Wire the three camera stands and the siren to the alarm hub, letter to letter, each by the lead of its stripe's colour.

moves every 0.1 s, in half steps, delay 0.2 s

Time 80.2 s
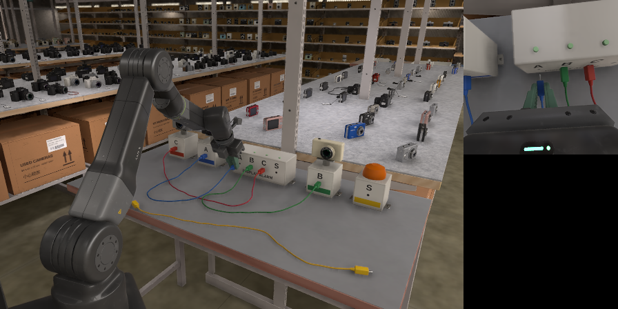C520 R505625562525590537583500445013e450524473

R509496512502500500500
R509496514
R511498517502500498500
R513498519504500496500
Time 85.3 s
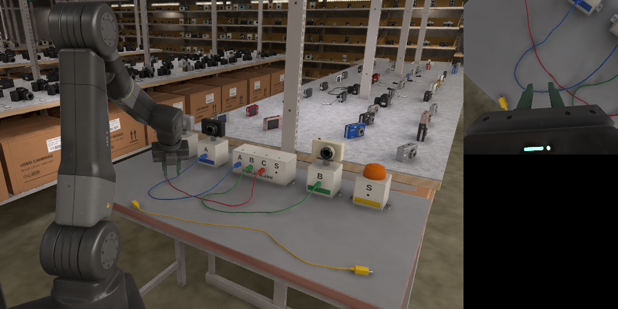C520 R450615521491590542597499523030e432499434

R425522439498466500500
R432522445500468500500
R452516462500478502500
R471508477498486502500
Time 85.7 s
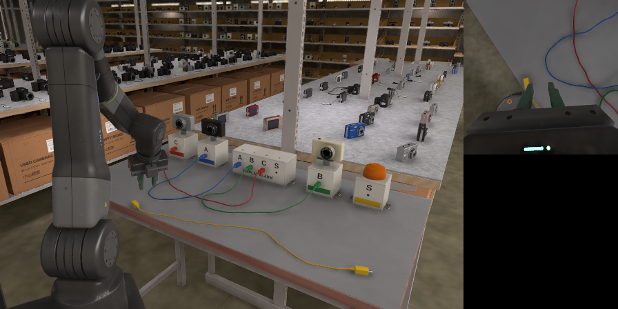C520 R433620508480591538588499548030e428498427

R488504489
R496500496
hold
hold
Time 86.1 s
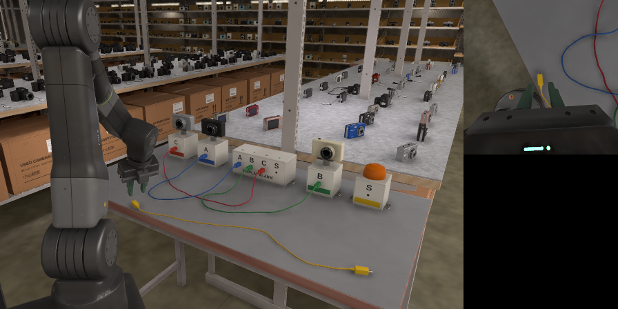C520 R427622504476591535583500556030e427497425

R502500500
hold
hold
hold
hold
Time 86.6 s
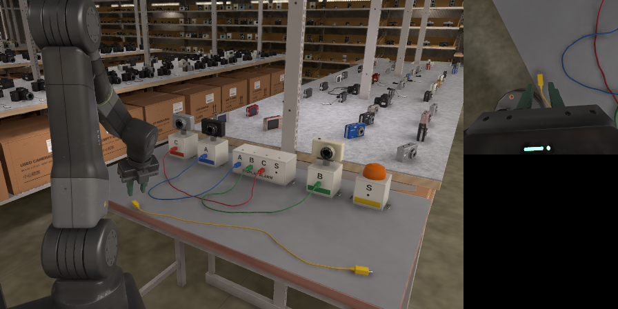C520 R427622504476591535583500556030e427497425

hold
hold
hold
R502500500
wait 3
R498512500
R496526504500498500500
R492540510
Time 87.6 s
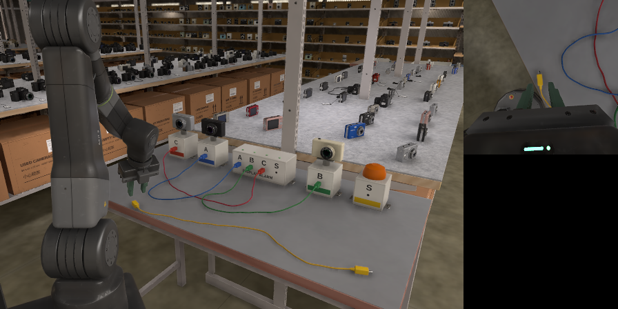C520 R427622504476591535583500556030e427497425

R489548516502498500500
R491544514
R494530508
R498514502
